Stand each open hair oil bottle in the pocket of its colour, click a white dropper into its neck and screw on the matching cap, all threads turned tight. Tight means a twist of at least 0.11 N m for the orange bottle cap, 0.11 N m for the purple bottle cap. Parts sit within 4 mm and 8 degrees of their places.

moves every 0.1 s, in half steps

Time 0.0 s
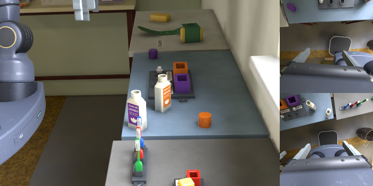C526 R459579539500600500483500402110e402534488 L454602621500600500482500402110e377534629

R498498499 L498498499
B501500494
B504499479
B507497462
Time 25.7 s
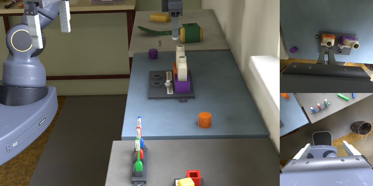C526 R446579485500600500464500407110e370532469 L527621615499600500495500400011e451546614

L518520489
R496498499 L504516499
hold
hold
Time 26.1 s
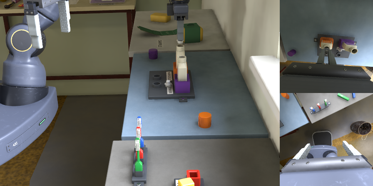C526 R446579485500600500464500407110e370532469 L530624614500600500495500400011e453548613

L498500499
hold
hold
L498506501
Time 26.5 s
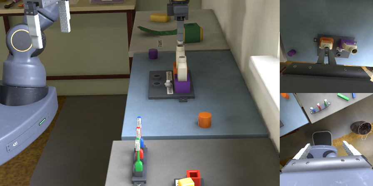C526 R446579485500600500464500407110e370532469 L530624614500600500495500400011e454548613

L498512501
L498516501
L498516499
L498516499
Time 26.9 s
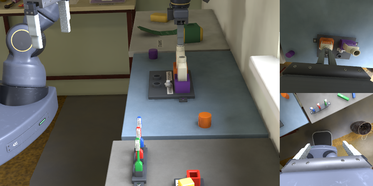C526 R446579485500600500464500407110e370532469 L530628614500600500495500400011e454549613

L498516501e505506509
L496520501
L498526501
L498528501
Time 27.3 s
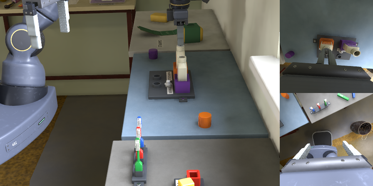C526 R446579485500600500464500407110e370532469 L530629614501600500495500400011e455549614

hold
hold
L496534501
L496540501
L496542501499500502500
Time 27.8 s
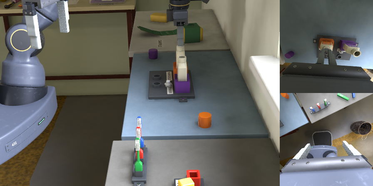C526 R445579485500600500464500407110e370532469 L530629614502600500495500400012e455549614

hold
hold
L496530501
L496520501
L496510501
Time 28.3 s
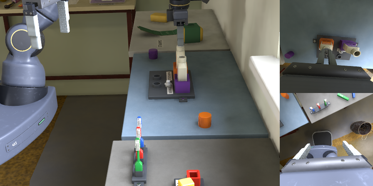C526 R446579485500600500464500407110e370532469 L530629614501600500495500400012e454549615

L496502501501500502515
L496500501
hold
hold
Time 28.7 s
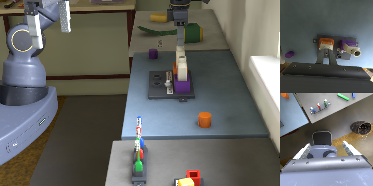C526 R446579485500600500464500407110e370532469 L530629614500600500495500400022e454549614

L498498499
hold
hold
hold
L498480499
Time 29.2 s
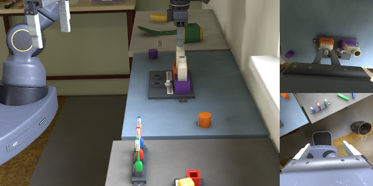C526 R446579485500600500464500407110e370532469 L530629614500600500495500400027e454549614

L495458497
L486446481
L477450463
L469494449498506494500
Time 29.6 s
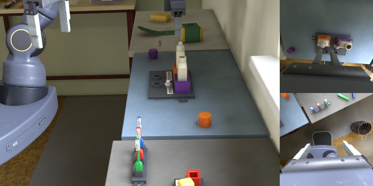C526 R446579485500600500464500407110e370532469 L527619608501600500495500400027e450545613

L465546443499510488500
L466574445500512485500
L470578446498514484500
L474580451498514484500
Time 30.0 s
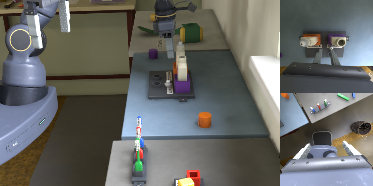C526 R446579485500600500464500407110e370532469 L521633598511599499486500401027e445542613

L476576459498512486500
L482562472497508490500
L489540484
L496520495
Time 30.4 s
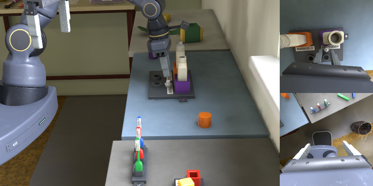C526 R446579485500600500464500407110e370532469 L517647591518598496480500402027e447542612

L499504498
L498500501
hold
L498500501
L498514501
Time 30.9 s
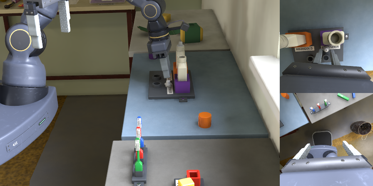C526 R446579485500600500464500407110e370532469 L517648591518598496480500402027e447543612

L498528501
L498530501
L498524501
L498514499
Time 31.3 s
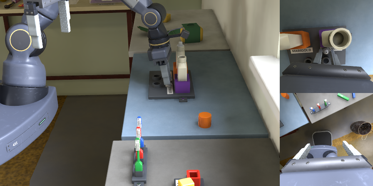C526 R446579485500600500464500407110e370532469 L517654591517598496480500402027e450545611

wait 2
L498498501500500500473
hold
L498498501
hold
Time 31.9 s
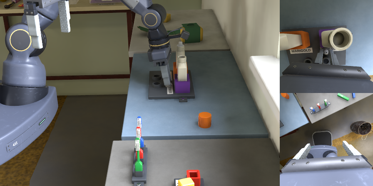C526 R446579485500600500464500407110e370532469 L517655591517598496480500402014e451545611

hold
hold
hold
hold
L498482501
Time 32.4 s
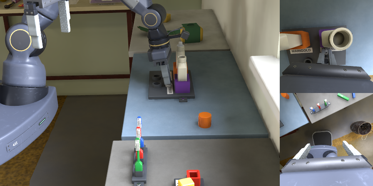C526 R446579485500600500464500407110e370532469 L517655591517598496480500402011e451545611

L498462501
L498438499
L498422499
L501412498
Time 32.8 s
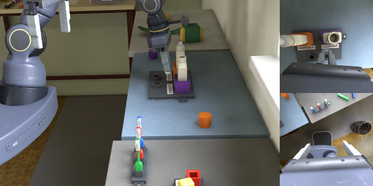C526 R446579485500600500464500407110e370532469 L517640591518598496480500402011e444541612

L503406497
L509408495
L520414490
L538446481
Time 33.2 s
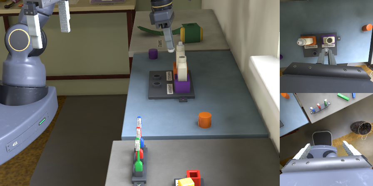C526 R446579485500600500464500407110e370532469 L521621589518598496480500402011e439538612

L551482473
L540512480
L520522490
L505516496
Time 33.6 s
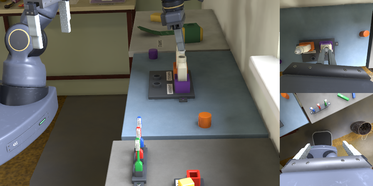C526 R446579485500600500464500407110e370532469 L529624586517598496480500402011e446542609

hold
hold
hold
L498506501
L498514501
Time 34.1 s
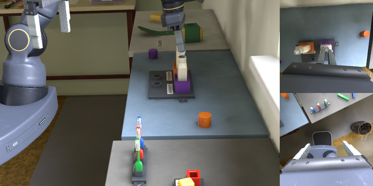C526 R446579485500600500464500407110e370532469 L529625586517598496480500402011e447542609

L498518501
L498516501
L498516501
L498516501
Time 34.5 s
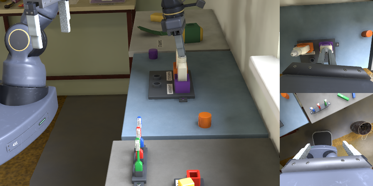C526 R446579485500600500464500407110e370532469 L529628586518598496480500402011e448543609

L496520501
L496526501
L496528501
hold
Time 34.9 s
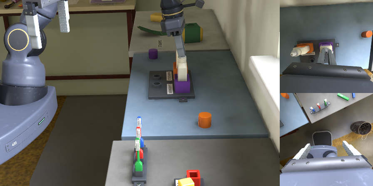C526 R446579485500600500464500407110e370532469 L529628586519598496480500402011e448542609

hold
L496534501
L496540501
L496542501
hold
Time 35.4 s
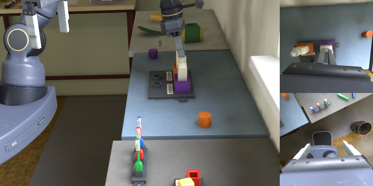C526 R445579485500600500464500407110e370532469 L529629586520598496480500402011e448543609

hold
L498530501
L498520501
L498510499
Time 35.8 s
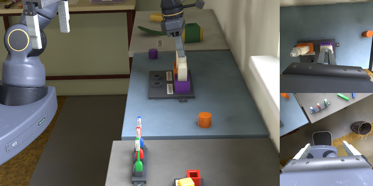C526 R446579485500600500464500407110e370532469 L529629586518598496480500402011e448543609

L498502499501500502516
L498500499
hold
hold
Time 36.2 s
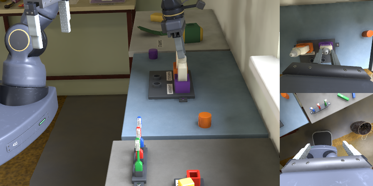C526 R446579485500600500464500407110e370532469 L529629585518598497480500402027e448543609

hold
hold
hold
L498478501500498500500
L499458496501492502500
